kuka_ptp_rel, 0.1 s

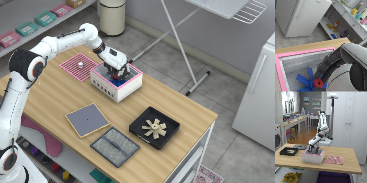R joints -21 36 77 -59 70 68, 759 141 69, 0 1 -100, 67 -74 0, 18, tips 20 46 176, 33 86 178, 9 85 177, -14 60 80, -31 59 72. Torso joints 450. Base. Camera -117 -863 1318, 50 49 -71, 73 -68 6

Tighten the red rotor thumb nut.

PTP_REL {A1 -0.39, A2 3.32, A3 -5.47, A4 -2.24, A5 8.11, A6 1.67}
GRIP(3.4)
SET_thumb({thumb_x 1.4, thumb_y 0.4, thumb_z 0.8})
SET_middle({middle_x -0.7, middle_y 1.0, middle_z 1.2})
